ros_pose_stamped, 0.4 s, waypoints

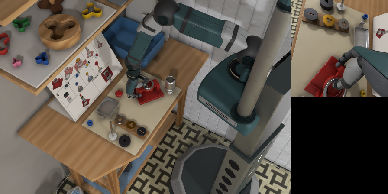R 466 182 63, -21 -56 -80, 28 75 -60, 48, tips 3 10 123, 21 60 122, 4 86 125. Base. Camera -296 872 1426, 43 -41 -81, -69 -72 -1
pose: {position: {x: 0.4662, y: 0.1823, z: 0.0626}, orientation: {x: -0.170, y: -0.933, z: 0.312, w: 0.057}}
gripper: {position: 0.0475}
thumb: {thumb_x: 0.0028, thumb_y: 0.0102, thumb_z: 0.1228}
index: {index_x: 0.0207, index_y: 0.0598, index_z: 0.1216}
middle: {middle_x: 0.0038, middle_y: 0.0855, middle_z: 0.1254}
base: {forward: 0.0000, left: 0.0000, turn_left: 0.000}

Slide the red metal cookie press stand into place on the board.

pose: {position: {x: 0.4650, y: 0.1837, z: 0.0676}, orientation: {x: -0.172, y: -0.933, z: 0.312, w: 0.059}}
gripper: {position: 0.0654}
thumb: {thumb_x: 0.0215, thumb_y: 0.0057, thumb_z: 0.1241}
index: {index_x: 0.0207, index_y: 0.0845, index_z: 0.1253}
middle: {middle_x: 0.0038, middle_y: 0.0860, middle_z: 0.1255}
base: {forward: 0.0001, left: 0.0000, turn_left: -0.001}
